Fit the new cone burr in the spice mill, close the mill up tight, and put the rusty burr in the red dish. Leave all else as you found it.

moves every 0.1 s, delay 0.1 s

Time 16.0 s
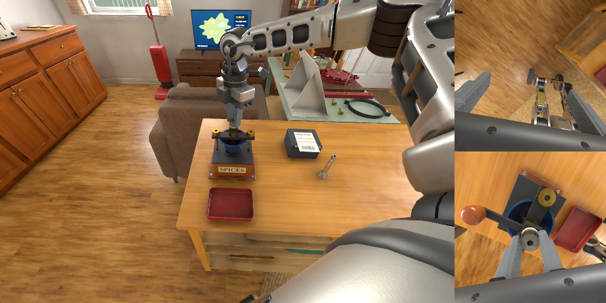C545 R506585361500600500575500434025e565513324 L393535282500600500590500543110e391483210 E473546

R500500500500440500500
R500500500500440500500
R500500500500440500500e502503500
R500500500500440500500
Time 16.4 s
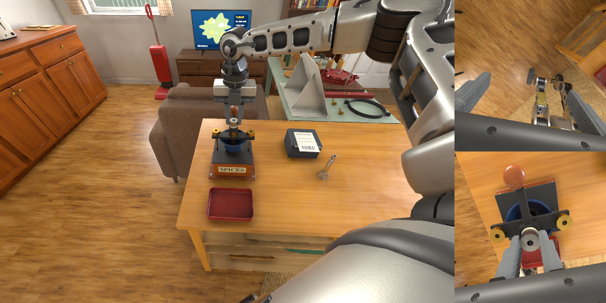C545 R506585361500600500599500517025e566515324 L393535282500600500590500543110e391483210 E473546

R500500500500440500500
R500500500500440500500
R500500500500440500500
R500500500500440500500e500503501
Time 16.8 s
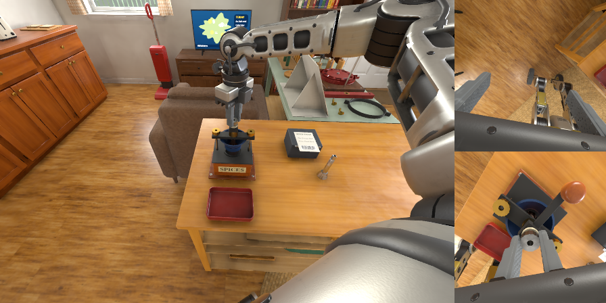C545 R506585361500600500548500588025e567517325 L393535282500600500590500543110e391483210 E473546

R500500500500440500500
R500500500500440500500
R500500500500440500500
R500500500500440500500e500500500
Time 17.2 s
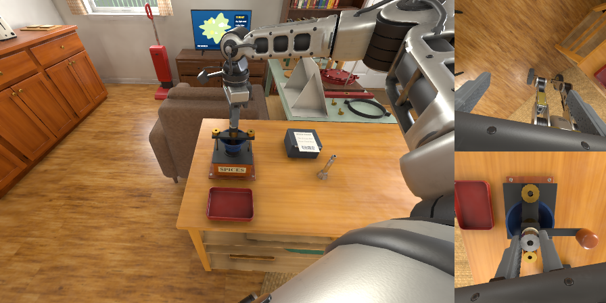C545 R506585361500600500462500592025e568519325 L393535282500600500590500543110e391483210 E473546

R500500500500440499500
R500500500500440499500
R500500500500440500500
R500500500500440500500
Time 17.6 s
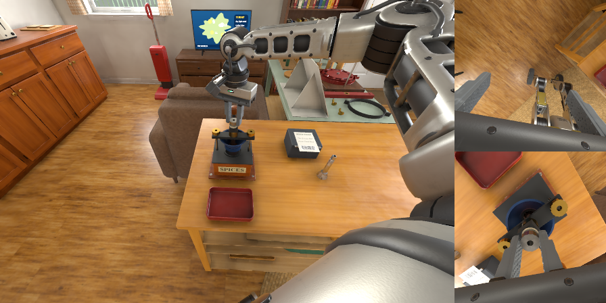C545 R506585361500600500404500528025e568520325 L393535282500600500590500543110e391483210 E473546

R500500500500439500500
R500500500500444500510e500500500
R500500500500465499509
R500499500500487500500
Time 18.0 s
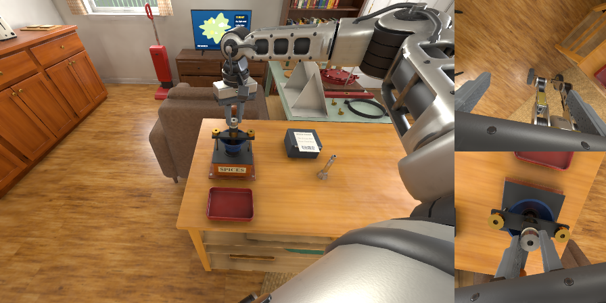C545 R506585361500600500415500448035e568521325 L393535282500600500590500543110e391483210 E473546

hold
R500500500500504500500
R500500500500525500500
R500500500500548500500
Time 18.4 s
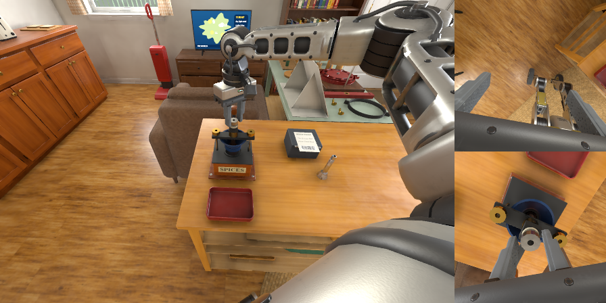C545 R506585361500600500414500449034e568521325 L393535282500600500590500543110e391483210 E473546

R500500500500558500500
R500500500500559500500e498496500
R500500500500560500500
R500500500500560500500
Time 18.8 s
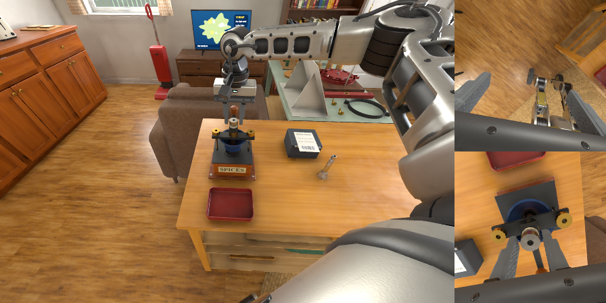C545 R506585362500600500405500531034e568520325 L393535282500600500590500543110e391483210 E473546

R500500500500560500500e499494499
R500500500500560500500
R500500500500560500500
R500500500500560500500
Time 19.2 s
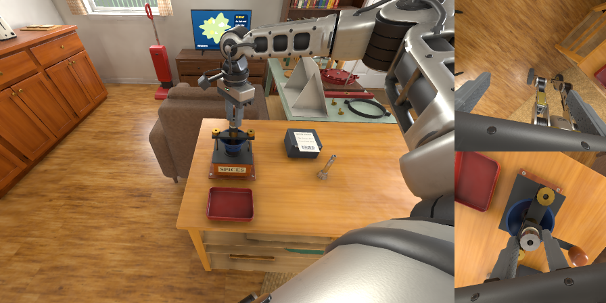C545 R506585361500600500465500594034e567518325 L393535282500600500590500543110e391483210 E473546

R500500500500560500500
R500500500501560500500e499494499
R500500500501560500500
R500500500500560500500
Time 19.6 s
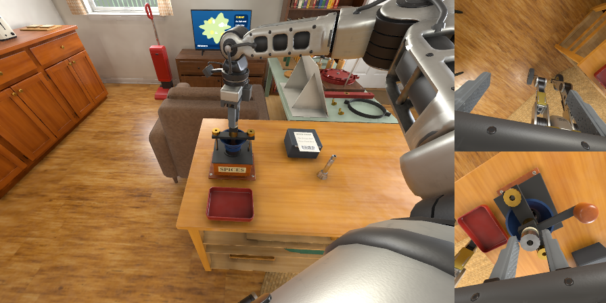C545 R506585362500600500552499586034e567516325 L393535282500600500590500543110e391483210 E473546

R500500500500560500500
R499500500500560500500e497493499
R499500499500560500500
R500500500500560500500
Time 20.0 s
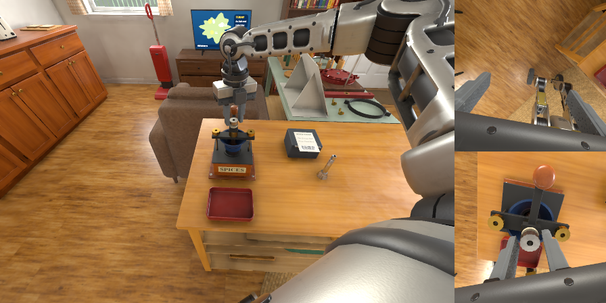C545 R506585361500600500599500513034e566514324 L393535282500600500590500543110e391483210 E473546

R501500500500560500500
R500500501501560500500
R500500500500560500500e498492498
R500500499500560500500
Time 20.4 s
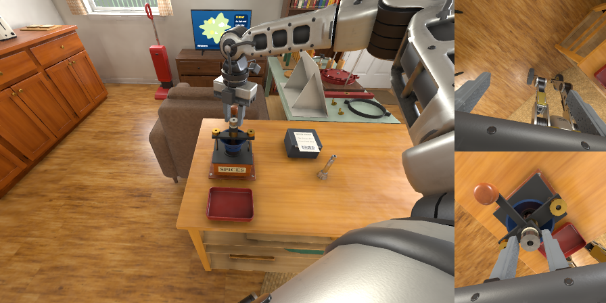C545 R506585362500600500572500431034e565512324 L393535282500600500590500543110e391483210 E473546

R500500500500560500500
R500500500500555500487
R500500500500535500500
R500500500500513500500
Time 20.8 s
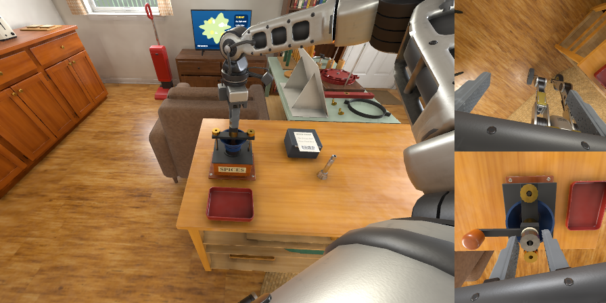C545 R506585361500600500498500400026e564510324 L393535282500600500590500543110e391483210 E473546

hold
R500500500500496500495
R500500500500475500500
R500500500500452500500e501503501
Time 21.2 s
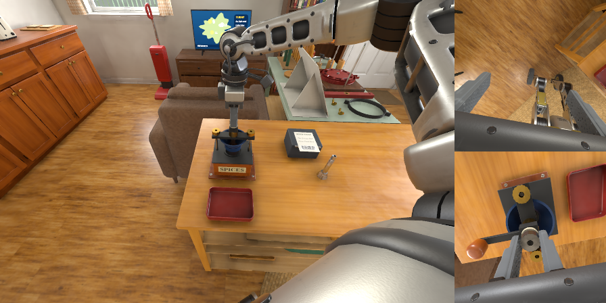C545 R506585361500600500500500400026e565510324 L393535282500600500590500543110e391483210 E473546

R500500500500442500500
R500500500500440500500
R500500500500440500500
R500500500500440500500
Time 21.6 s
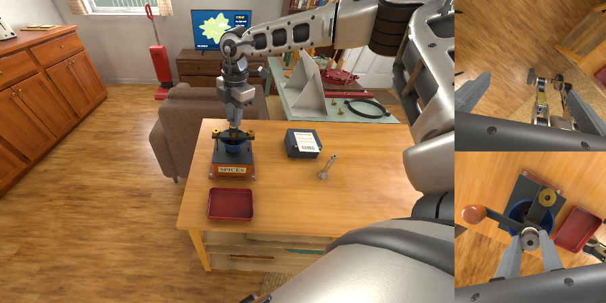C545 R506585361500600500575500434026e566513324 L393535282500600500590500543110e391483210 E473546

R500500500500440500500e500503501
R500500500500440500500
R500500500500440500500
R500500500500440500500
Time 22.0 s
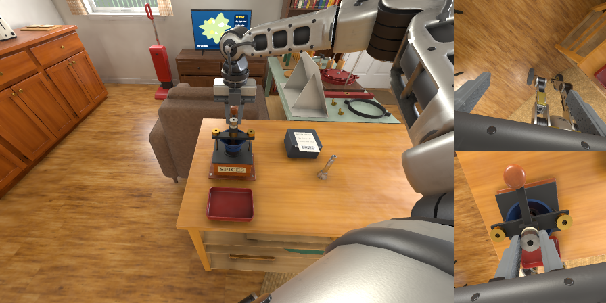C545 R506585361500600500598500517026e567515324 L393535282500600500590500543110e391483210 E473546

R500500500500440500500
R500500500500440500500
R500500500500440500500e500500500
R500500500500440500500
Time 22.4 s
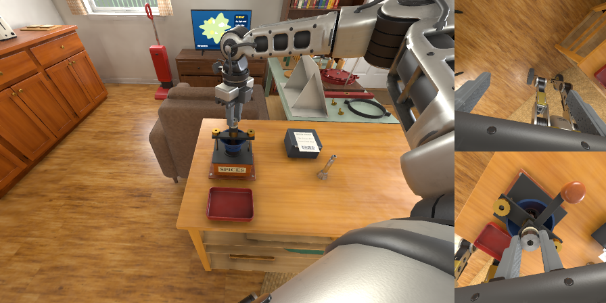C545 R506585361500600500548500588026e567517325 L393535282500600500590500543110e391483210 E473546

R500500500500440500500
R500500500500440500500
R500500500500440500500
R500500500500440500500
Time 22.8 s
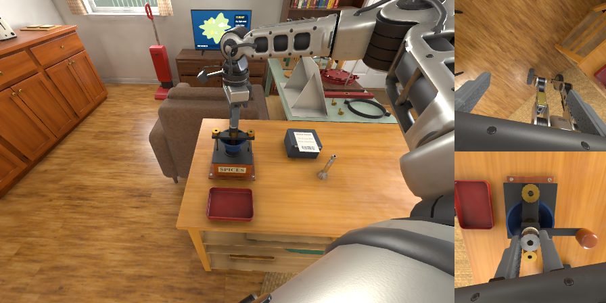C545 R506585361500600500461500592026e568519325 L393535282500600500590500543110e391483210 E473546

R500500500500440500500e500501500
R500500500500440500500
R500500500500440500500
R500500500500440500500
